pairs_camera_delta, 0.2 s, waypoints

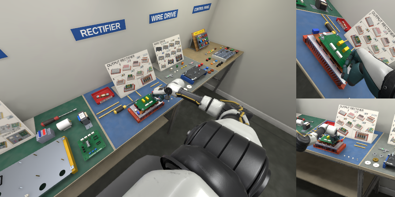R 64 14 819, -7 64 76, -88 -39 25, 1, tips 17 34 106, 19 57 108, 6 43 69, -10 40 62, -21 40 56. Base. Head -40 48. Camera 699, 0 -67 -74

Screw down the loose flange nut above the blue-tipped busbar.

position x=+1 y=+1 z=+0 rotation rx=+0.3 ry=+10.6 rz=+11.9 grip=-1 thumb thumb_x=+1 thumb_y=+7 thumb_z=-4 index index_x=+1 index_y=-9 index_z=-4 middle middle_x=+0 middle_y=+0 middle_z=-1 ring ring_x=+0 ring_y=+1 ring_z=-2 little little_x=+0 little_y=+0 little_z=-1 | base forward=+0 left=+0 turn_left=+0.0
